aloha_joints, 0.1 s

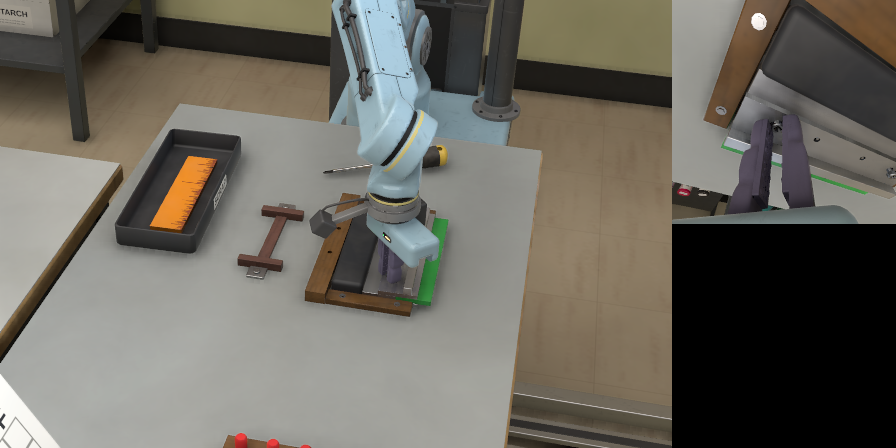R joints 6 44 28 77 -43 76 -130, 651 100 32, 0 0 -100, -73 -68 0, 9. Torso joints 412. Camera 1795 258 903, -80 -16 -57, -21 98 3
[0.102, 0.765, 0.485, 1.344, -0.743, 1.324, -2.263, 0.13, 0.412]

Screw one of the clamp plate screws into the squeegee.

[0.048, 0.746, 0.388, 1.348, -0.660, 1.304, -1.842, 0.12, 0.412]
